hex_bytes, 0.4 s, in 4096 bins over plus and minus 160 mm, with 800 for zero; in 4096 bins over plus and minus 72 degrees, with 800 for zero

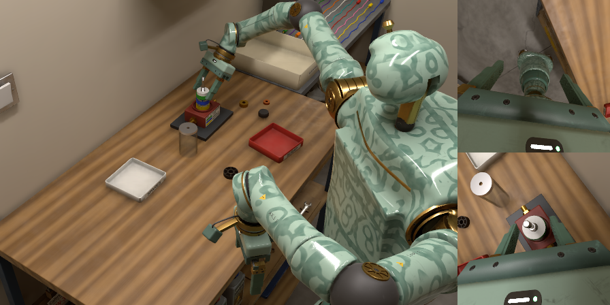R -39 997 1483, -47 81 -35, -60 1 80, 60. L 78 882 695, 0 100 0, -22 0 98, 110. Base. Camera 1118, 3 64 76, 100 -4 0

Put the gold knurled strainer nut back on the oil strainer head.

77B80567985476777173F800800800800800800000800800800
